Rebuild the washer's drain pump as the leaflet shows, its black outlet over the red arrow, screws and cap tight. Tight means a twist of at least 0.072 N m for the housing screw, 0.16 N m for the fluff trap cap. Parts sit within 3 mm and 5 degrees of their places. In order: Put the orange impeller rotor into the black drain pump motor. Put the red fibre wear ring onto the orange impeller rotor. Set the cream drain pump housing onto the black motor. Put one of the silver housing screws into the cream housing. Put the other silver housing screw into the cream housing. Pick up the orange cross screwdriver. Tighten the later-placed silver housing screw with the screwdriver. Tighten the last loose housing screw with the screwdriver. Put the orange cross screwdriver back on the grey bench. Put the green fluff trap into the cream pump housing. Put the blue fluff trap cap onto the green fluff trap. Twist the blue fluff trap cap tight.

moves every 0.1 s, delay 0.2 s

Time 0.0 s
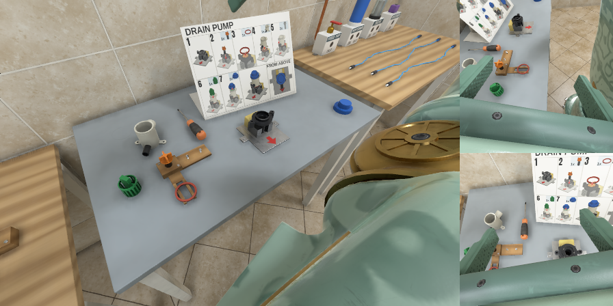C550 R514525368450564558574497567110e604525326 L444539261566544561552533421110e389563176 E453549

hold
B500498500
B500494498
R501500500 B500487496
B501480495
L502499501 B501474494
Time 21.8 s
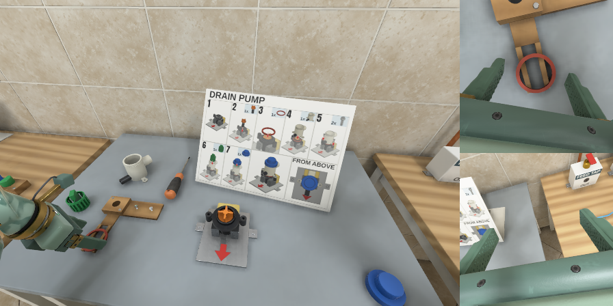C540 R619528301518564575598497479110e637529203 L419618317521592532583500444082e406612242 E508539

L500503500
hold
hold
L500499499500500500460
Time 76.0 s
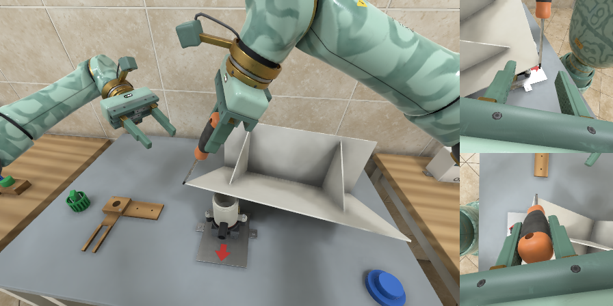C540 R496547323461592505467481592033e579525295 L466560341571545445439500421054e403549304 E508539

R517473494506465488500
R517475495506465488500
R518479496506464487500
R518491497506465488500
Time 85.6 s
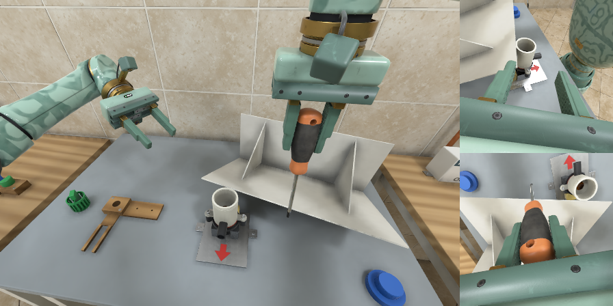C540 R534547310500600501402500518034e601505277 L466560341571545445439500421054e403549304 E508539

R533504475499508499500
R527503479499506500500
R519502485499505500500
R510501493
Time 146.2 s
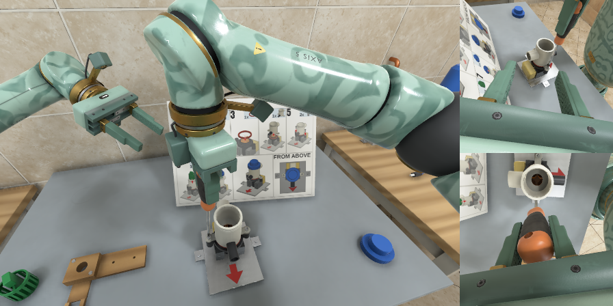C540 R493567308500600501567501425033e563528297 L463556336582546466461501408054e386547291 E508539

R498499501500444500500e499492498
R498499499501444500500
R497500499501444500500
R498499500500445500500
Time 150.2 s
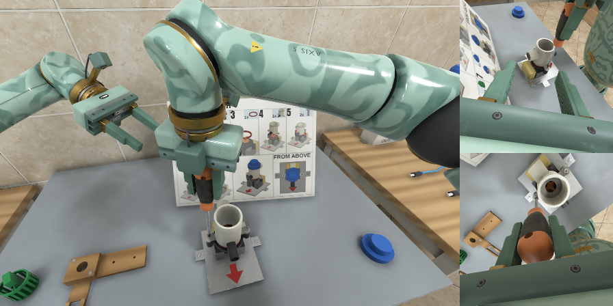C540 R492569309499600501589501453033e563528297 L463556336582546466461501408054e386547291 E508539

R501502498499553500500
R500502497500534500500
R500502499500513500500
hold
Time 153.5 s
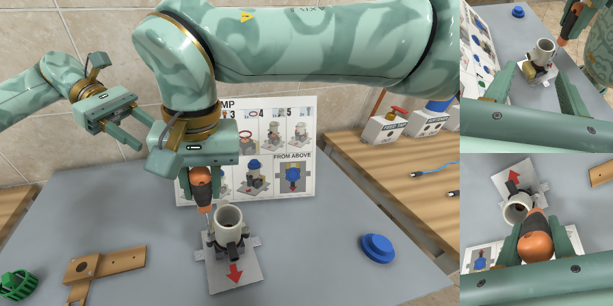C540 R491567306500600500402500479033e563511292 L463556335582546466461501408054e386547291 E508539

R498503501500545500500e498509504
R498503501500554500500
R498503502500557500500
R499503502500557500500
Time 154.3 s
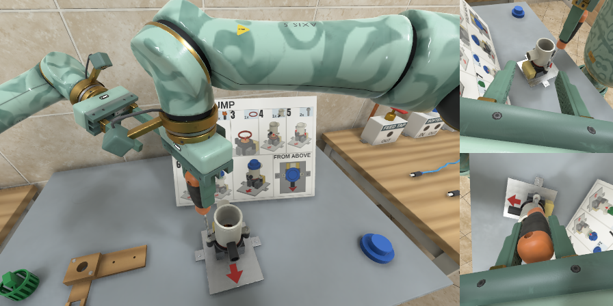C540 R490569308499600500460500592033e562516294 L463557336582546466461501408054e386547291 E508539

R501503502500557499500
R502503502500557499500e500510503
R502503501500557499500
R504503502499557500500
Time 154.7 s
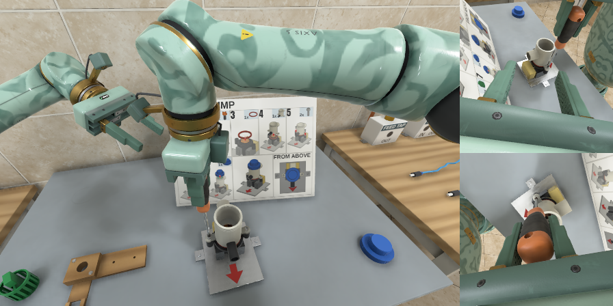C540 R491569309500600501544500590033e562519295 L463557336582546466461501408054e387547291 E508539

R504503501499558500500
R503503500499558499500e500515504
R503503498500558499500
R503503499499558499500
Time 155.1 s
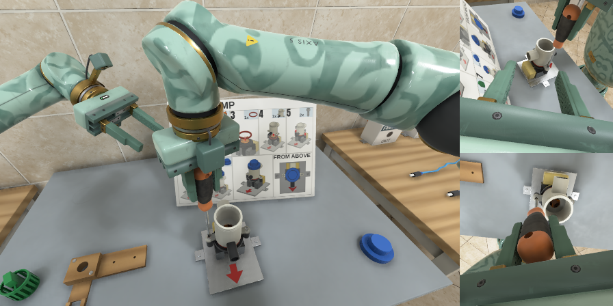C540 R492569309499600501597501526033e563524296 L463557336582546466461501408054e386547291 E508539

R504503498499557500500
R503503498499557500500
R501503498499557499500
R500503497499557499500e497516502
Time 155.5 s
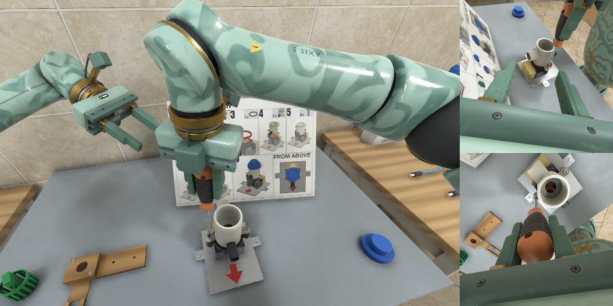C540 R493569309499600501588501453033e563528297 L463556336582546466461501408054e386547291 E508539

R501503497499554500500
R501503498499534501500
R501503500
R500503499500503500500
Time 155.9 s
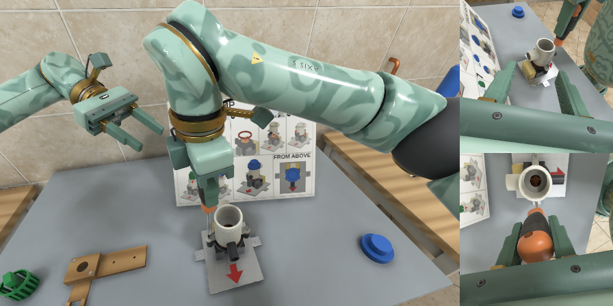C540 R493569308500600501527501404033e562533298 L463557336582546466461501408054e386547291 E508539

hold
hold
R500499499
R500495500499497500500
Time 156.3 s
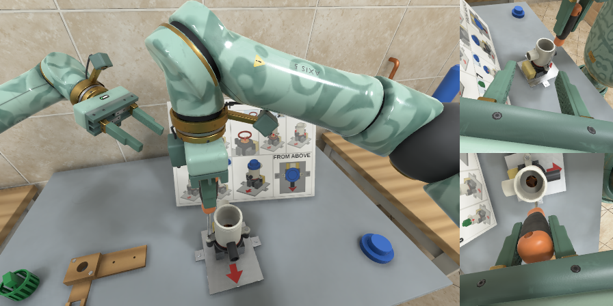C540 R493569308500600501524501403033e562533298 L463557336582546466461501408054e386547291 E508539

R500494500500477500500
R500497502500455500500
R500499503500446500500
R499499503500444501500e502490498
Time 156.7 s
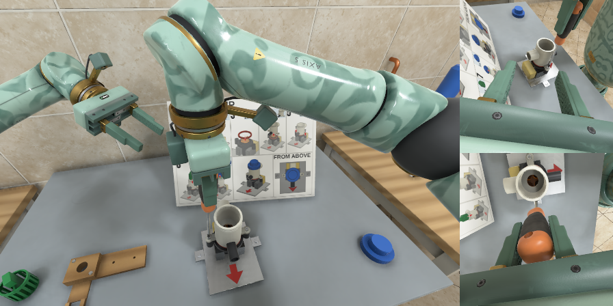C540 R493568308500600500556500417033e562530297 L463557336582546466461501408054e386547291 E508539

R498499501501444501500
R497499500501444500500
R497499499501444500500
R496499500500444500500e498493498
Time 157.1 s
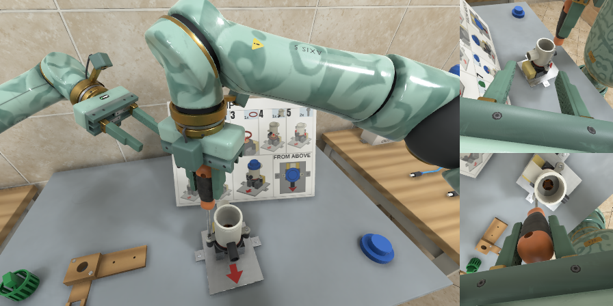C540 R492568309500600500599500489033e562524296 L463557336582546466461501408054e386547291 E508539

R497499500500445500500
R499499499500445501500
R499499497501445501500
R497499497501444500500
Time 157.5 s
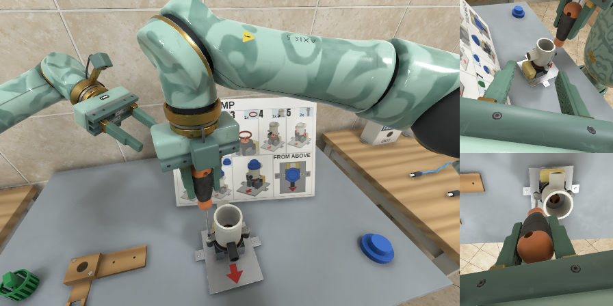C540 R491568309500600500574500567033e562520295 L463557336582546466461501408054e387547291 E508539

R498499498500443500500
R499500497500444500500
R500500497500445500500
R500499497500444500500e500496499
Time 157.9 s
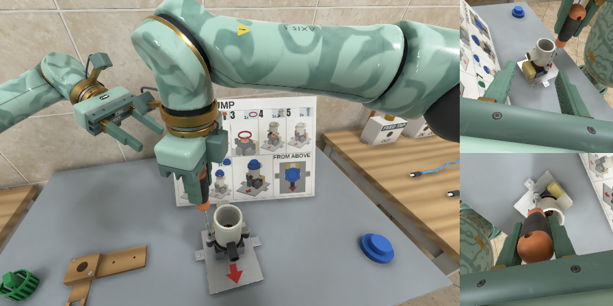C540 R490568308500600500498500600033e562516294 L463557336582546466461501408054e387547291 E508539

R500499497500444500500
R501499497500444500500
R502499497500444500500
R502499497500444500500
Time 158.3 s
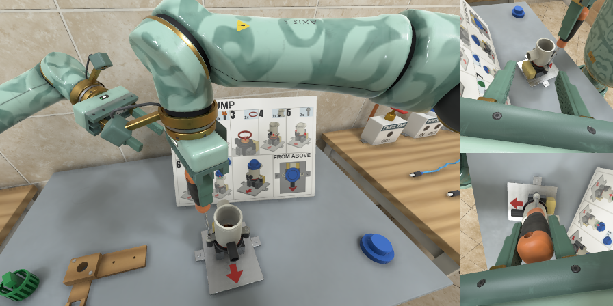C540 R490568307500600500430500571033e562514293 L463557336582546466461501408054e386547291 E508539

R502499498500444500500
R503500499500448500500
R502503499500468500500
R501506499500493500500
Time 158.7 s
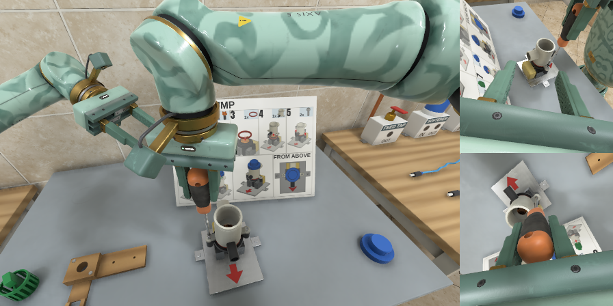C540 R491568307500600500400500495033e562511292 L463557336582546466461501408054e386547291 E508539

R499505500500522500500e500507503
R498502500501545500500e498509504
R498502502500555500500
R498502502500557500500
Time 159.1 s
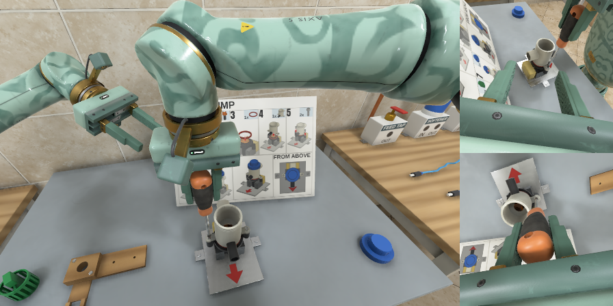C540 R491569307500600500401500511033e562514293 L463557336582546466461501408054e387547291 E508539

R499502502500558500500
R500502501501557500500
R499502503500557499500
R500502503500557499500
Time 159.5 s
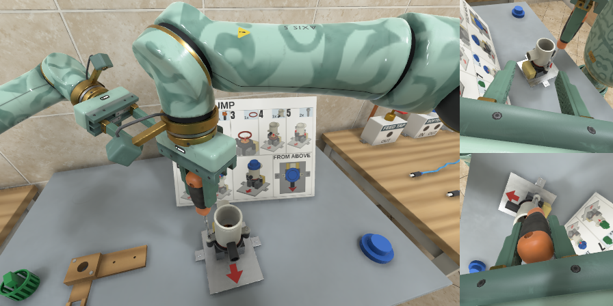C540 R490569307499600500434500575033e562516294 L463557336582546466461501408054e387547291 E508539

R501502503500558499500e501510503
R503502502500558500500
R504502502500557500500
R503502501500557499500
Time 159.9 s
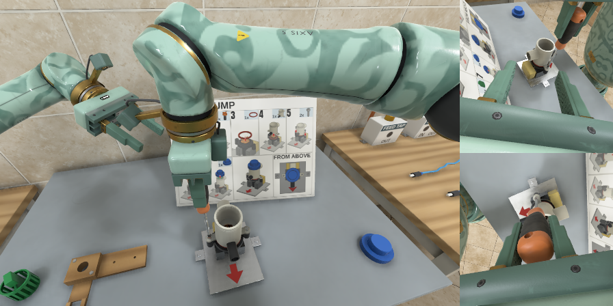C540 R490569309499600500525500597033e562519295 L463557336582546466461501408054e387547291 E508539

R503502502499557499500e500510503
R504502501499558499500
R504502500499558499500
R503502498500557499500e500513503
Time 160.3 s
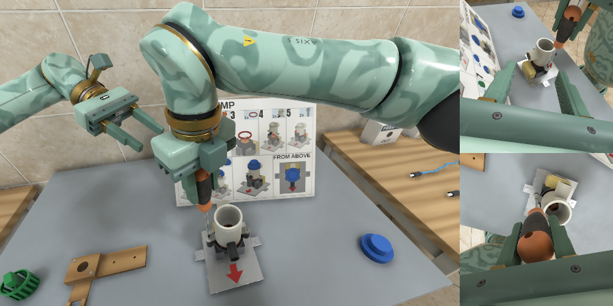C540 R491569309499600500590501544033e563523296 L463557336582546466461501408054e387547291 E508539

R503503497500557499500
R503503498499557499500
R503503499498557500500
R502503497499558500500
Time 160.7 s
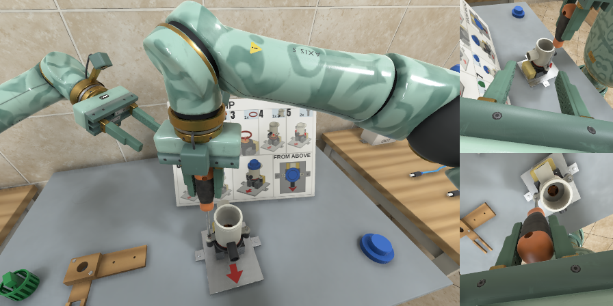C540 R492569309499600501596501472033e563528297 L463557336582546466461501408054e386547291 E508539

R501503497499557499500e496517503
R501503497499554500500
R500503498499534500500
hold
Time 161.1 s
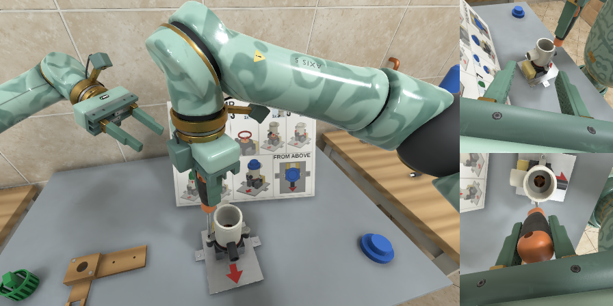C540 R493569308500600501542501409033e562533298 L463556336582546466461501408054e386547291 E508539

hold
hold
hold
hold
hold
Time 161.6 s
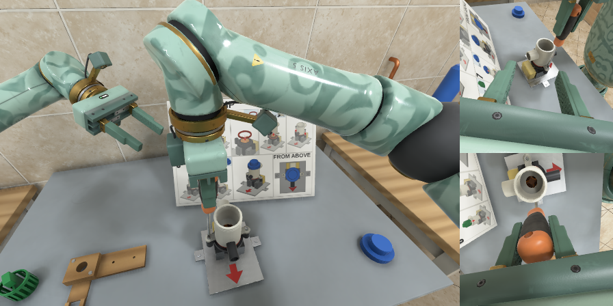C540 R493569308500600501524501403033e562533298 L463556336582546466461501408054e386547291 E508539

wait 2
R501503499500501501500
R501502499
R500499499
R499495500499498500500
R500494500500479500500
R500496501501457500500
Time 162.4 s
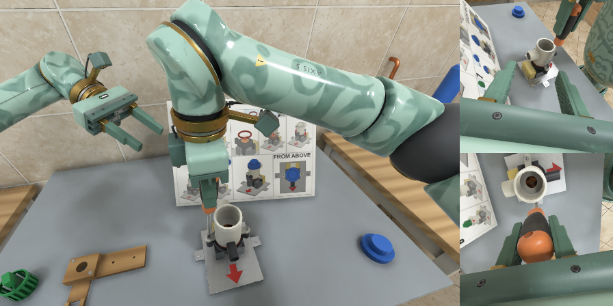C540 R493568308500600500525500403033e562533298 L463556335582546466461501408054e386547291 E508539

R500499502501447500500
R499499503500445500500
R497499503500445500500
R496499502500444500500e498493498
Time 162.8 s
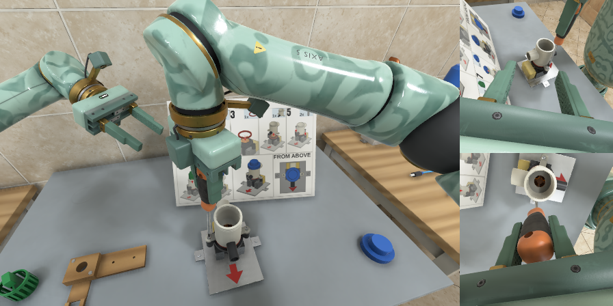C540 R493567309500600500584500446033e563527297 L463556336582546466461501408054e386547291 E508539

R498499500501444501500e500492498
R499499499501445501500
R497499498501445500500
R496499499500445500500
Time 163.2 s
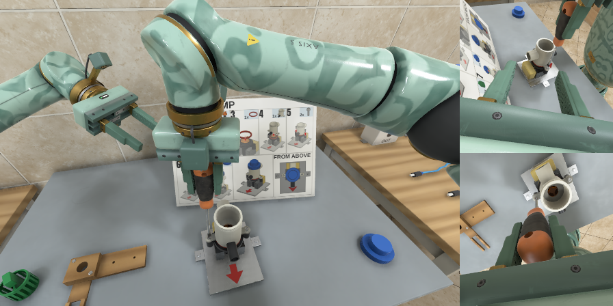C540 R492568310500600501598500518033e563522296 L463557336582546466461501408054e386547291 E508539

R497500499500444500500e498493498
R497499498500444500500
R498499497500444500500
R499499495501444500500
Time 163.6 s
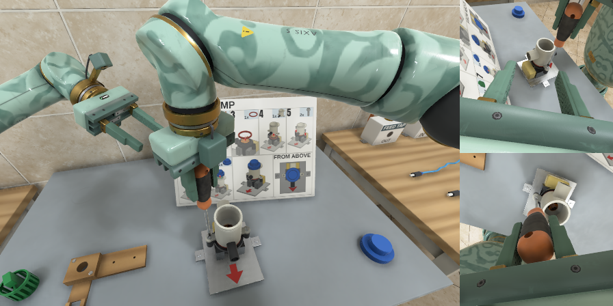C540 R490568309500600500542500591033e561518294 L463556336582546466461501408054e386547291 E508539

R500500495501445500500e500497499
R500499497500445500500
R500499498499444500500
R501499496500444500500
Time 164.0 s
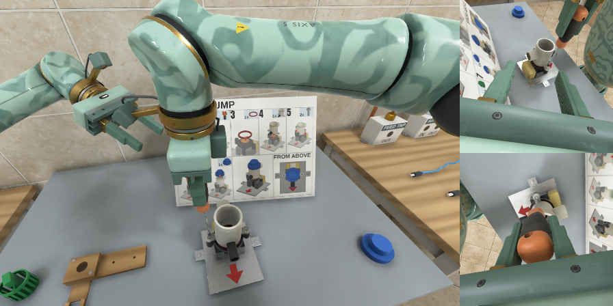C540 R490568308500600501469499595033e561515294 L463556336582546466461501408054e386547291 E508539

R502499497500444500500
R503499498500444500500
R503499498500444500500
R503500498500447500500
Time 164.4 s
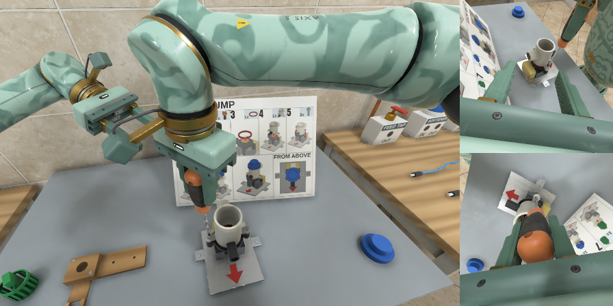C540 R490567307500600500408500539033e562512292 L463556336582546466461501408054e386547291 E508539

R502503499500466500500
R501506499500490500500
R499505500500519500500
R498502501500542500500e498509504
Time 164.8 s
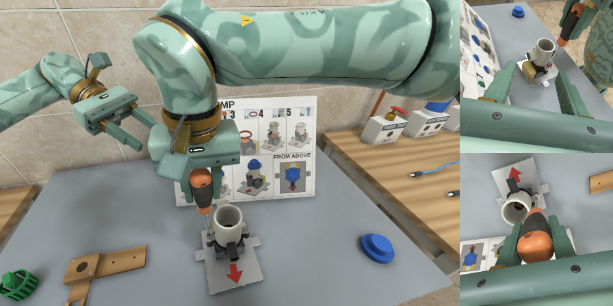C540 R491569306500600500402500478033e563512292 L463556336582546466461501408054e386547291 E508539

R498502502500552500500
R498502502500554500500
R498502501501555500500
R499502502501555500500
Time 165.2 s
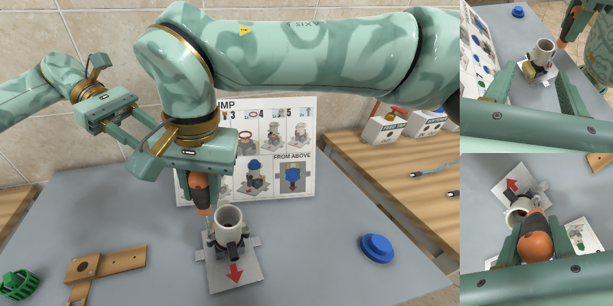C540 R491569307500600500412500547033e562515293 L463557336582546466461501408054e386547291 E508539

R500502503500555500500
R501502503500555500500
R501502503500556499500e499509503
R501502503500556499500
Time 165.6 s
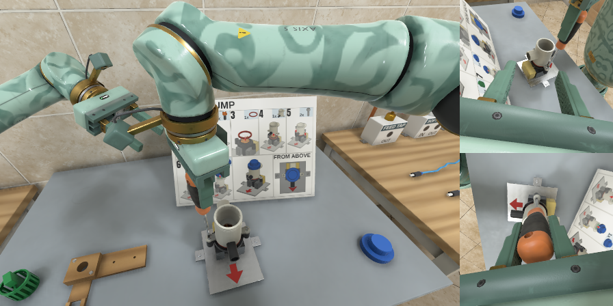C540 R490569308499600500464500593033e562517294 L463557336582546466461501408054e386547291 E508539

R502502503500555499500
R502502502500555499500
R503502502500555499500e502511503
R503502501500555499500
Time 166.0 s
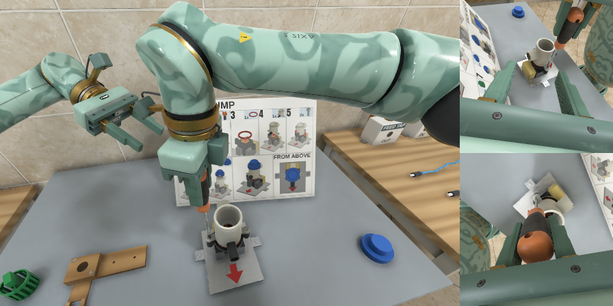C540 R490569309499600500544500590033e562520295 L463557336582546466461501408054e386547291 E508539

R504502500500556499500
R504502499500556499500
R503502498500556499500e502514503
R503502499499555499500
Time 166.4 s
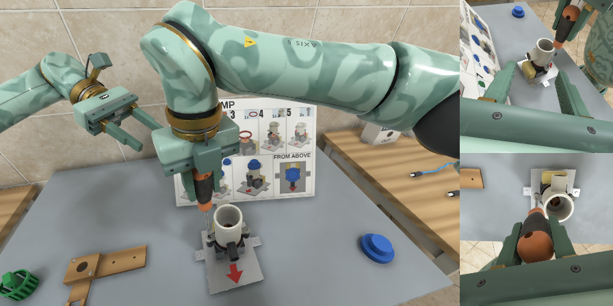C540 R492569309499600501598501519033e563524296 L463556336582546466461501408054e386547291 E508539

R504502498499555500500
R504502498499556500500
R503502497499556500500
R501502497499555499500
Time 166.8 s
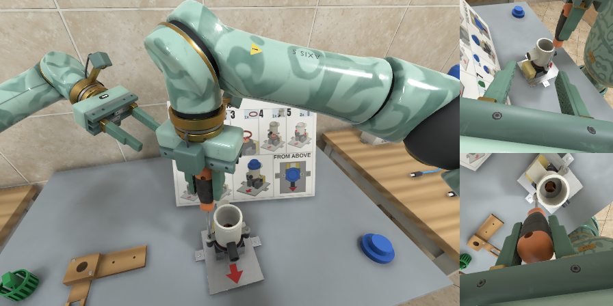C540 R493569309499600501586501449033e563529297 L463556336582546466461501408054e386547291 E508539

R500502497499556499500e495516502
R500503497499557500500e498512501
R500503497499556501500
R498503498499553500500
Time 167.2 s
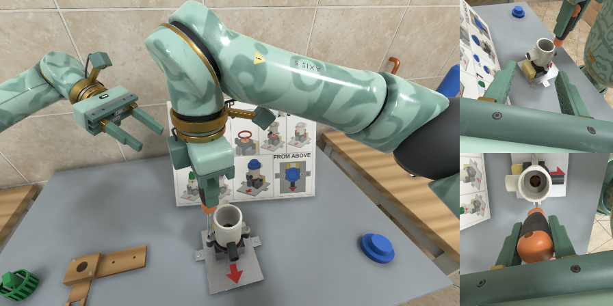C540 R493569308500600501522501402033e562533298 L463556336582546466461501408054e386547291 E508539

R498503499499536500500
R500503499500515501500
hold
hold
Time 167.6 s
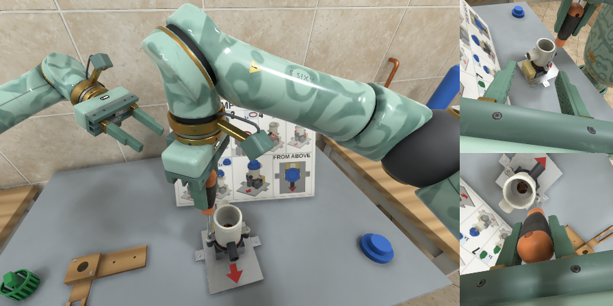C540 R493570307500600501463501407033e561536298 L463557336582546466461501408054e387547291 E508539

R499491500
R498480501500500500500
R498474503504488502500
R498480504508473503500
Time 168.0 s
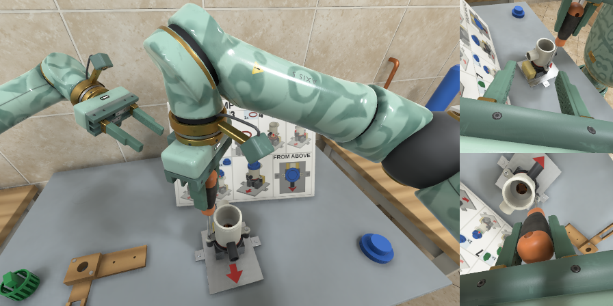C540 R493569307500600500463500407033e561534297 L463557336582546466461501408054e387547290 E508539

R499494507509465504500
R498501510509462504500
R497503510509461504500
R495502508510461503500e511508501
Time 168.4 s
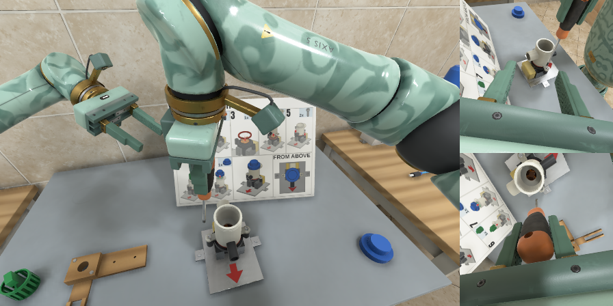C540 R492562310493599510503510401033e565530297 L463557336582546466461501408054e387547291 E508539

R495501509510461503500
R497502509511461503500
R497502509512461502500
R496502508513462501500
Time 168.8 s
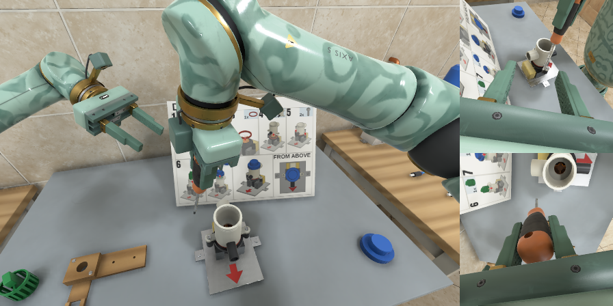C540 R489563315478596517564527428033e570532297 L463556336582546466461501408054e386547291 E508539

R496502507515463501500
R496501508516463500500
R497501509517463499500
R497502509518464499500
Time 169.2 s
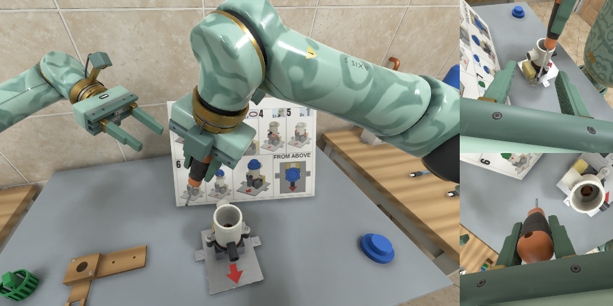C540 R488564318468592521589537474033e575534297 L463556336582546466461501408054e386547291 E508539

R497502508519465499500
R496501507521466498500
R496501507522466498500
R497501509521465499500
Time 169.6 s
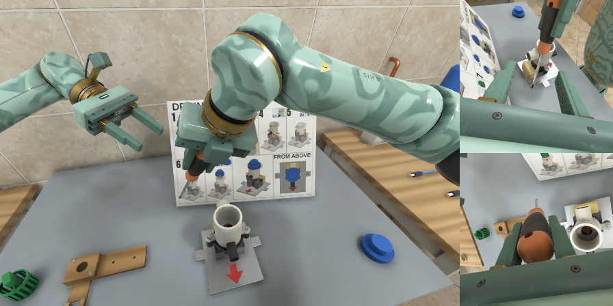C540 R486565322456586526585531541033e579536296 L463556336582546466461501408054e386547291 E508539

R496500508520466499500
R496501506520469499500 L501500499
R498501504516476500500 L506503496
R499500503511483500500 L513507494
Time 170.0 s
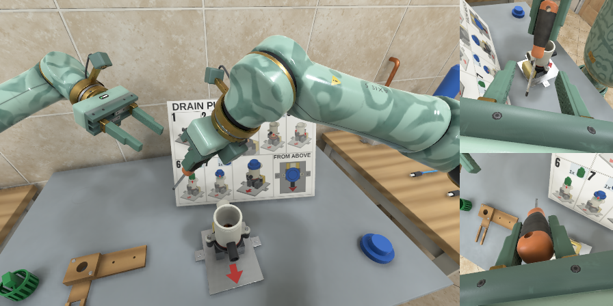C540 R484566326444578526553509585033e584539295 L463557336582546466461501408054e386547291 E508539

R500500501506491500500 L522511491
L526514488
L527515487
R500499500500500500500 L526514489
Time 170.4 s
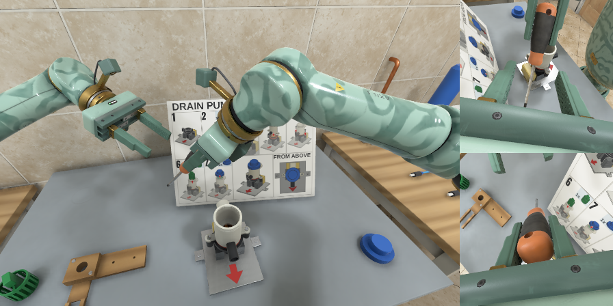C540 R484566327439575525538500592033e585541295 L472561332582546466461501408054e387550291 E508539

R500499500 L521511491
L514507493
L507503496
L502500499500500500460
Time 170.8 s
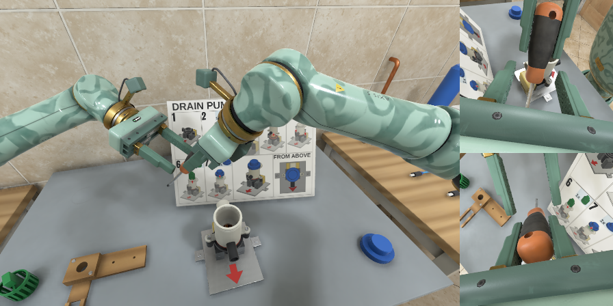C540 R484566327439576525538500592033e585541295 L481567328582546466461501408054e389554293 E508539

L500500500500500500460
L499500499500500500460
L499499499500500500490
L500499500500500500490
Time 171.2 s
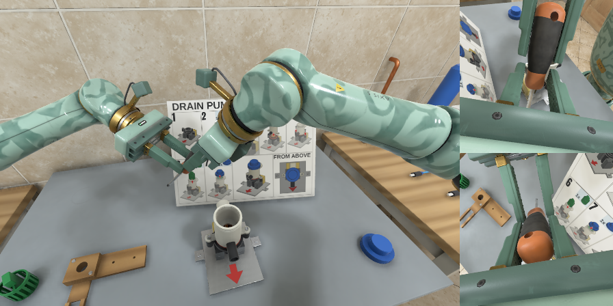C540 R484566327439576525538500592033e585541295 L481567328582546466461500408026e389554293 E508539

L500499500500500500490
hold
hold
hold
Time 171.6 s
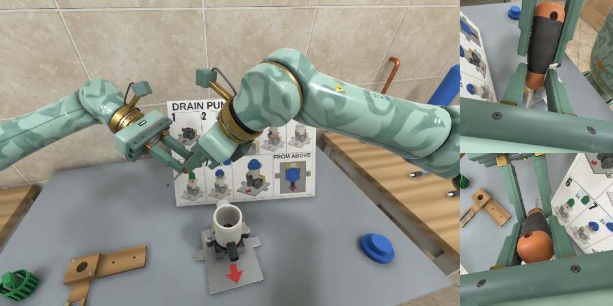C540 R484566327439576525538500592033e585541295 L481567328582546466461500408026e389554293 E508539

hold
R500499499500500500525
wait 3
R504495498
R510487495
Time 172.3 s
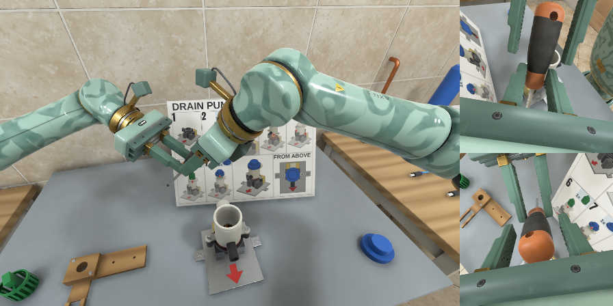C540 R484566327439576525538500592058e585541295 L481567328582546466461500408026e389554293 E508539

R518477492 L497503499502502502500
R524470489500499500500 L491511500505506504500
R525470489 L483520501509512507500
R519476491 L476527502513517511500
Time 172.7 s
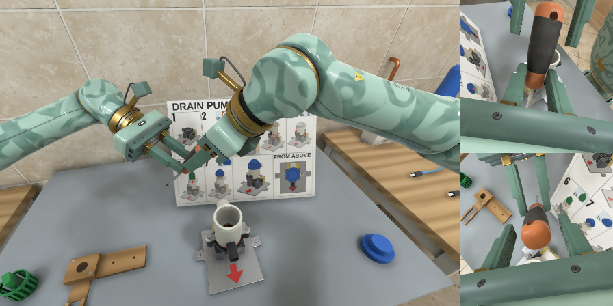C540 R490559324439575525538500592058e592536292 L480568328580549465459502409026e390553293 E508539

R511485494 L471531504515519513500
R504494497 L469534504515521514500
L469534505515521514500
L468534506516521514500
